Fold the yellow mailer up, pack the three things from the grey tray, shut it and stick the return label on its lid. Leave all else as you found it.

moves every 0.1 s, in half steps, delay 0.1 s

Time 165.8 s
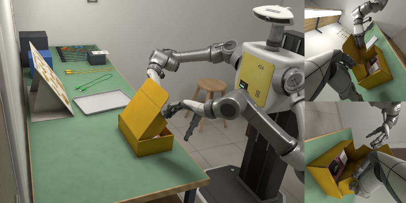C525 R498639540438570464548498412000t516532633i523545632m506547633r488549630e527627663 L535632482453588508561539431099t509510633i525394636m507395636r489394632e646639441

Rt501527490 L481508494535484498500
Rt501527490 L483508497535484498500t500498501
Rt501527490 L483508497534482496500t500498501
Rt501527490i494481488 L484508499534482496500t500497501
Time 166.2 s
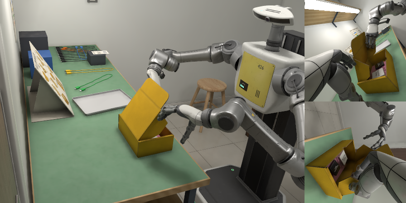C525 R498639540438570464548498412000t516532633i523545632m506547633r488548630e527627663 L531634481454585525570552451099t509509633i525393636m507394636r489393632e647646444

Rt501527490 L483510500534484496500t501497500
Rt501527490 L484510501534484496500t500497500
Rt501527490 L485508503533484494500
Rt501527490 L485506506534484493500
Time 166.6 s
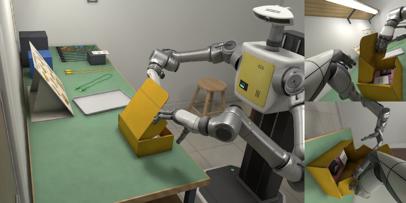C525 R498639540438570464548498412000t516532633i523545632m506547633r488548630e527627663 L527636481453579540576559474095t510505634i525393636m507394636r489393632e647653448

Rt501527490i494480487 L486508507534484493500
Rt501527490 L485508510533484492500
Rt501527490 L485508510533484492500e486542536
Rt501527490 L486508512533484492500
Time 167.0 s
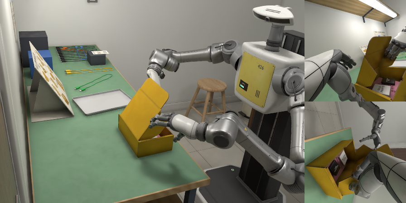C525 R498639540438570464548498412000t516532633i523545632m506547633r488548630e527627663 L524638483452570553581558498094t510504634i525393636m507394636r489393632e645660453

Rt501527490 L486508512535484490500
Rt501527490 L486508512535484490500
Rt501527490 L486508512535484490500
Rt501527490 L486508512533484492500
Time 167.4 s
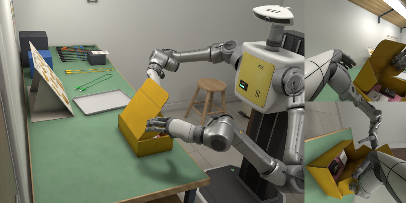C525 R498639540438570464548498412000t516532633i523545632m506547633r488548630e527627663 L520639485449558564584550521094t510504634i525393636m507394636r489393632e643669461

Rt501527490i494479487 L490506510525488495500
Rt501527490 L496502508512494496500
Rt501527490
Rt501528489 L501498502
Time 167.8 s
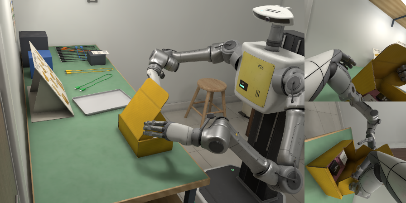C525 R498639540438570464548498412000t516532633i523545632m506547633r488548630e527627663 L518640487446549569584541536094t510504634i525393636m507394636r489393632e641674468

Rt501528489
Rt501528489
Rt501527489 L501498504500498500500i500501500m500501500r500501500
Rt501527489i494479486 L498496521502496499500t501496500i500504500m500505500r500504500
Rt501528489 L493494539502494496500t501493500i500508500m500508500r500507500
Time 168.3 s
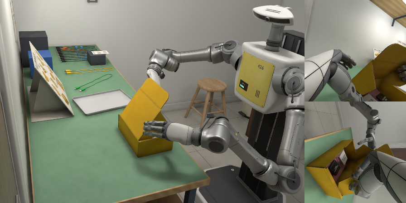C525 R498639540438570464548498412000t516532633i523545632m506547633r488548630e527627663 L518640487446549569584540537094t510504634i525394636m507394636r489393632e641675468

Rt501528490m500497499 L488494550503494493500t502490500i500510500m500510500r500510500
Rt501528490 L489494547503494493500t502490500i500510500m500510500r500511500
Rt501528490 L494496531t502490500i500510500m500511500r500511500
Rt501528490r501500500 L499498513t502490500i500510500m500505500r500510500
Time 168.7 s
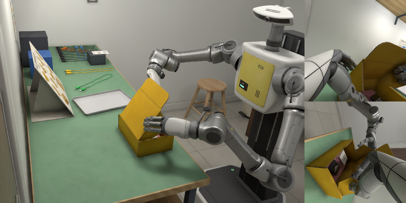C525 R498639541438570464548498412000t516532633i523545632m506547633r488548630e527627663 L516640495445550567584536541073t511494634i525405636m507405636r489404632e636678475

Rt501528489 L502500503t500502500i500504500m500505500r500499500
Rt501528489 Li500503500m500500499
Rt501528490i494480487m500498499r500499499 L502500503t500494500i500502499m500503499r500501500
Rt501528490 Lt501483499i500507499m500504499
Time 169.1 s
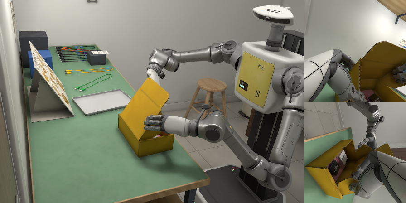C525 R498639541438570464548498412000t516532633i523544632m506546633r489548630e527627663 L516640497445550567583536542066t511493634i525413636m507410636r489406632e635678476

Rt501528490r499499500 L504500502t502477498i499509499m500507499
Rt501528490m499498499r499500500 Lt501481498i499510499r500503500
Rt501528490 Lt501482499i499513499m499511499r500504500
Rt501528490 Lt500484499
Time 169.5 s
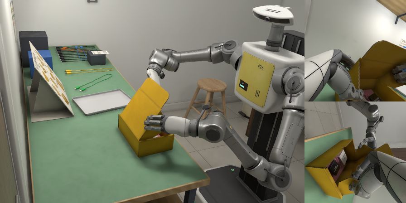C525 R498639541438570464548498412000t516532633i523544632m507546633r489548630e527627663 L516640497445549567583537542058t513485633i525413635m507409635r489405632e636679476

Rt501528490m500497498 Lt500484499
Rt501528490r501498499 Lt500484498i499513498
Rt501528490 Lt500484498r500505499
Rt501528490m499498499r500499500 Lt500484498
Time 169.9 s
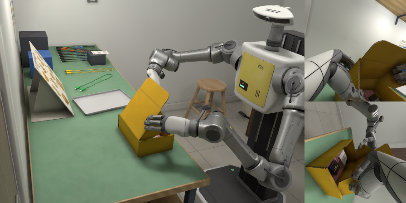C525 R498639541438570464548498412000t516532633i523544632m507546633r489548630e527627663 L516640497444549567583537542058t513486633i525414635m507409636r489406632e636679477

Rt500521494i495484490m499498499 L504500502t500484498
R499502506499496503500t500507498i498494497m500499499 Lt500484499r500505500
R495502511499492503500t500499500i500501500m501500500r500500499 Lt499484499
R491502516499490503500m500501500r500501500 Lt499484499
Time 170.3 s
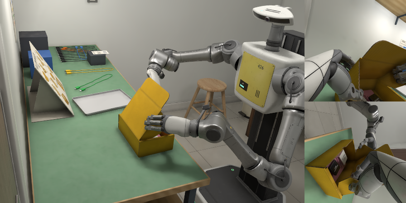C525 R498639541438569463550498413000t515531633i524545632m507547633r488548630e527627663 L516640497444549567583537542058t513486633i525414635m507410636r489406631e636679477

R493502517498492501500t500499500i499500500m500501500r500501500 Lt499483498
R504496519498494504500t500498500r500501500 Lt499483498
R518486522t499496500i499499499m500501499r500503500 Lt499483498
R542460529t499494501i500505499m500507499r500504498 Lt499483498
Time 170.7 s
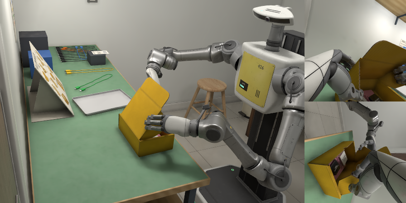C525 R499639543439567458555498416005t515530633i524551635m507552635r488552631e528625667 L516640498444549567583537542058t513486633i525414635m507410636r489407631e636679477

R562432537500502500500t499493501i500515499m501515499r500516499 L504500495501500497500t499484498r500505500
R569412533501506494500t499492501i499523497m500519499r500521500 Lt498486499m499510498r500505500
R561406521505512487500t499491500i500526496m498518498r501522498 Lt498490500i498509499
R545404505510518479500t498490500i498525496m497520497r502520497 Lt497493500i498507499m499508498r500502500
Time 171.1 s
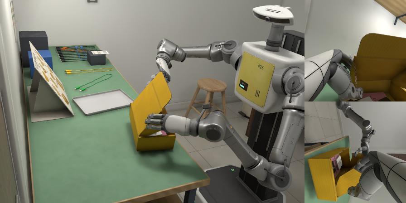C525 R510626549439569461552497415035t514522634i524573634m508573635r488574631e528619672 L516639498444549567583537542052t513482633i526415635m507411636r489412631e636679477

R534410493512522475500t498489500i499518498m497520496r502518496 L499506496t497496500i498505500m499506499r500502500
R525420483512524472500t498489500i500505502m499514499r500510500 Lt497497500i498504500m499505499
R518430477512524472500t498489500i501500504m501506502r499502501 Lt497498500i499503500
R509446472509526474500t498491499i501500503r498501502 Lt497499500r500501500
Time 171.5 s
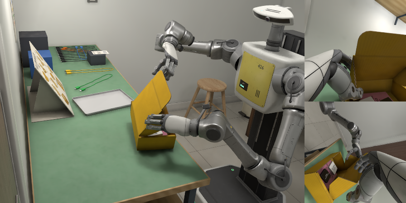C525 R517609548448582476537496407069t512508634i524593633m505594632r490593629e524604664 L516639497444549567583537542055t513483633i525414635m507411636r489414631e636679476

R499462464507530475500m501500502r498503502 Lt497498500i499506500
R490478458507532478500t500499500m500500501r499505502 L503508501498500501500t497496500i499508500m500506499r500501500
R485488454505532479500r499505502 L505510504498500504500t497493500i498510499m499507499r500502500
R483496451504532481500t500502500r499504501 L506512505496500505500t497491499i498512498
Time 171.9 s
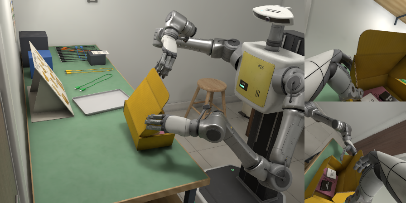C525 R517603541460591491516497401076t511502634i524594635m506594635r489594631e521594650 L516639497444549567582538542057t513484634i526412636m508410636r489415631e636679476

R479498449505532482500t500503500 L506514505496500505500t497491499m499508499r500502500
R477500450505532482500t501503500 L506516505496500505500t497491499i499515499r500502500
R477502450505534482500t500503500 L507518507496500505500t497492499i499514499m500510498
R479502452505534482500t500503500 L507518507496502505500t500491499i499513499m499509499
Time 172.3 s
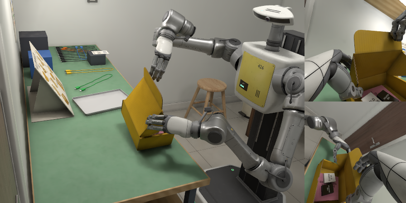C525 R513602531473596502493500400073t511505634i524594635m506594635r489591632e520590637 L517640497440547564579544542056t513481634i525409635m507409636r489416632e638681479

R480504453505534482500t500503500r498508500 L507518507495502503500t500491499i499515499
R485508457501534484500r498510500 L507520507495502503500t500489498i499517499
R488514462498536487500r498510500 L508520509495502503500t500489498
R490518465496536488500r498509500 Lt500490498m500512498
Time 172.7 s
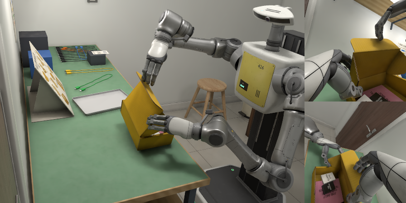C525 R510603522487599509469505405070t512508634i524594635m506594635r488593631e521587624 L518641498436545562576550541056t514479634i525406635m507407636r489414632e640683481

R493520469498536490500r499508500 L503514505499504498500t500490498r500503499
R498522472497538492500r499506500 L502514503t499490498
R500522476495538493500 Lt499490499
R503524476495536493500r500503500 Lt499490499
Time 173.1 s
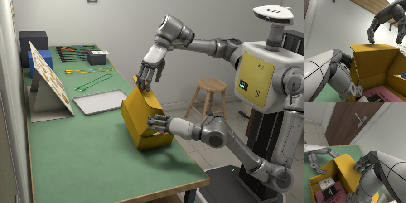C525 R509607516497600509445506417070t512508634i524594635m506594635r487598631e522588616 L518642498436545562575551541056t514478633i526405635m507406635r489414631e641684482

R501526477494536492500r501501500 Lt499490499
R503528476494538492500r501498500 Lt500489498
R502526479495534493500r501497500 Lt500489498i498520499
R504518488498522497500r501496500 Lt500489498r500501500
